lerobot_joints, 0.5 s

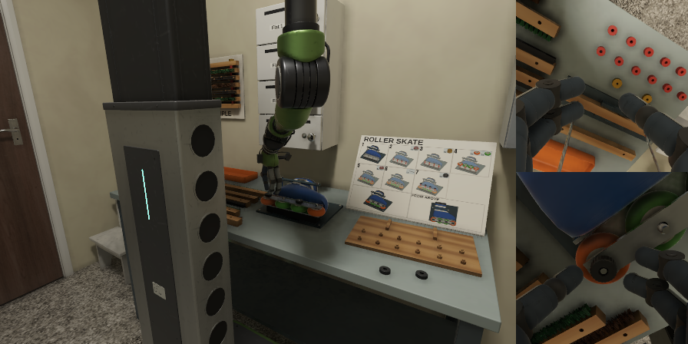R joints -40 -12 86 20 -37 150, 328 17 96, 0 0 -100, -53 -85 0, 38, tips 0 -25 145, 12 35 148, -12 25 147. L joints 52 -17 121 -35 -83 -121, 217 500 278, 0 0 -100, -40 92 0, 28, tips 0 23 146, 12 -22 146, -12 -22 146. Torso joints 823. Base. Camera -499 -523 426, 79 56 -26, 58 -82 -3
{"right_j1.pos": -39.9, "right_j2.pos": -12.2, "right_j3.pos": 86.0, "right_j4.pos": 19.7, "right_j5.pos": -36.9, "right_j6.pos": 150.0, "right_grip.pos": 30, "right_thumb_x.pos": 0.0, "right_thumb_y.pos": -24.5, "right_thumb_z.pos": 145.4, "right_index_x.pos": 11.5, "right_index_y.pos": 35.2, "right_index_z.pos": 147.6, "right_middle_x.pos": -11.5, "right_middle_y.pos": 25.1, "right_middle_z.pos": 146.5, "left_j1.pos": 52.2, "left_j2.pos": -16.6, "left_j3.pos": 120.7, "left_j4.pos": -34.6, "left_j5.pos": -83.5, "left_j6.pos": -121.1, "left_grip.pos": 22, "left_thumb_x.pos": 0.0, "left_thumb_y.pos": 22.8, "left_thumb_z.pos": 145.8, "left_index_x.pos": 11.5, "left_index_y.pos": -22.2, "left_index_z.pos": 146.4, "left_middle_x.pos": -11.5, "left_middle_y.pos": -22.2, "left_middle_z.pos": 146.4, "t1.pos": 823.4, "forward.pos": 0.0, "left.pos": 0.0, "turn_left.pos": 0.0}

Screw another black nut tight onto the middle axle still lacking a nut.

{"right_j1.pos": -6.4, "right_j2.pos": -18.0, "right_j3.pos": 95.5, "right_j4.pos": 40.9, "right_j5.pos": -69.5, "right_j6.pos": 95.6, "right_grip.pos": 24, "right_thumb_x.pos": 0.0, "right_thumb_y.pos": -24.2, "right_thumb_z.pos": 145.3, "right_index_x.pos": 11.5, "right_index_y.pos": 23.2, "right_index_z.pos": 146.6, "right_middle_x.pos": -11.5, "right_middle_y.pos": 23.9, "right_middle_z.pos": 146.5, "left_j1.pos": 52.1, "left_j2.pos": -16.5, "left_j3.pos": 120.6, "left_j4.pos": -34.7, "left_j5.pos": -83.5, "left_j6.pos": -121.0, "left_grip.pos": 22, "left_thumb_x.pos": 0.0, "left_thumb_y.pos": 22.7, "left_thumb_z.pos": 145.8, "left_index_x.pos": 11.5, "left_index_y.pos": -22.7, "left_index_z.pos": 146.7, "left_middle_x.pos": -11.5, "left_middle_y.pos": -22.1, "left_middle_z.pos": 146.4, "t1.pos": 823.5, "forward.pos": 0.4, "left.pos": -0.1, "turn_left.pos": 0.0}
